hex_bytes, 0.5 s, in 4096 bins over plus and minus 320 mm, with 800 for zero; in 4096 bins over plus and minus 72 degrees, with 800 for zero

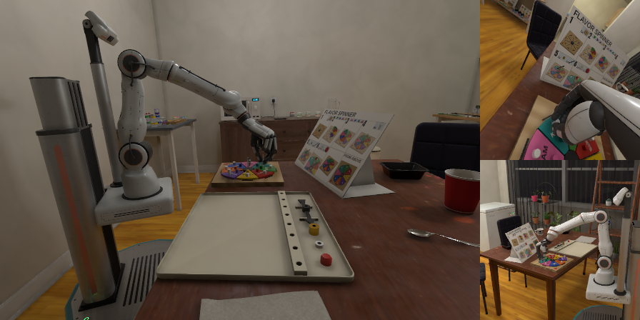R 97 279 1029, 0 100 0, 97 0 -25, 2, tips 21 53 176, 34 76 178, 9 78 178, -15 61 80, -31 59 72. Base. Camera 336, -1 26 96, 100 4 0

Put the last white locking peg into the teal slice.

7FA803824800800800FFF7FE7F6802802808803800800800800800800800800800800800800
